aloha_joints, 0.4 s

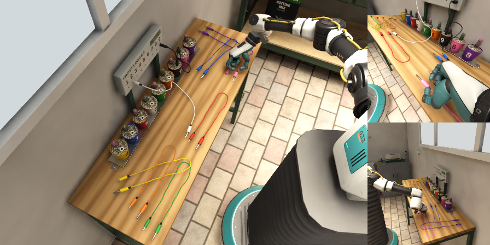R joints -11 69 55 127 -63 -53, 288 -590 22, -5 45 -89, 99 12 0, 11, tips 17 29 106, 18 65 108, 6 44 74, -10 41 66, -22 40 59. Torso joints 429. Base. Camera 468 318 1064, 4 -50 -86, -100 -7 -1
[-0.184, 1.202, 0.968, 2.215, -1.099, -0.920, 0.11, 0.017, 0.029, 0.106, 0.018, 0.065, 0.108, 0.006, 0.044, 0.074, -0.010, 0.041, 0.066, -0.022, 0.040, 0.059, 0.429, 0.000, 0.000, 0.000]

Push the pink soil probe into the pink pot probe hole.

[-0.101, 1.119, 0.918, 2.108, -1.126, -0.933, 0.11, 0.017, 0.029, 0.107, 0.018, 0.066, 0.108, 0.006, 0.043, 0.074, -0.010, 0.041, 0.066, -0.021, 0.039, 0.059, 0.429, 0.000, 0.000, 0.000]
